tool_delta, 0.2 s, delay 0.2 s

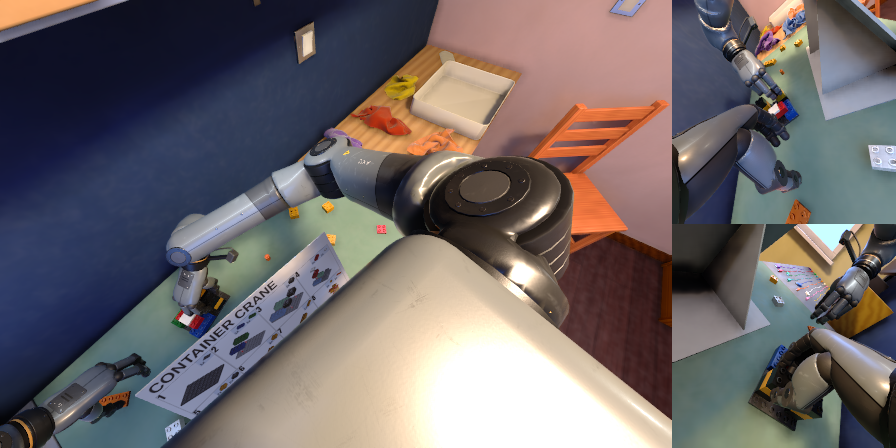R -345 673 157, 0 100 0, -40 0 -92, 26, tips 16 23 123, 25 66 125, 6 66 124, -14 43 56. L -456 643 -39, 0 100 0, -39 0 -92, 50, tips 17 -13 124, 27 -80 125, 6 -80 124, -13 -40 66. Base. Camera 737, 0 86 51, 100 0 0

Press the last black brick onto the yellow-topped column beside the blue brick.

R500500494500500500504t500497500i500503500m500502500r500500500 Lt500500500i500500500m500500500r500500500 B500500500
